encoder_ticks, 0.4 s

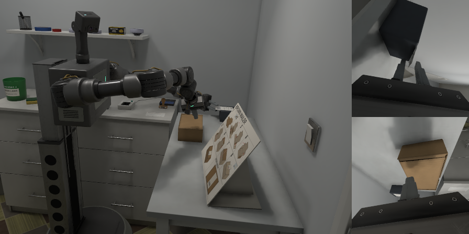R joints 102 14 -97 84 -55 7 76, 626 23 141, 24 48 -84, -97 6 -24, 0. L joints 66 44 -82 40 5 54 -9, 767 402 76, 66 -75 -8, 11 -1 99, 25. Torso joints 724. Base. Camera 573 -1349 628, -4 94 -34, 100 5 4
3212,2202,946,3004,1425,2126,2908,0,2794,2549,1120,2498,2105,2666,1941,25,724,0,0,2048

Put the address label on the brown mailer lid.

3211,2202,946,3002,1426,2128,2906,0,2791,2541,1127,2484,2110,2672,1939,0,724,0,0,2048
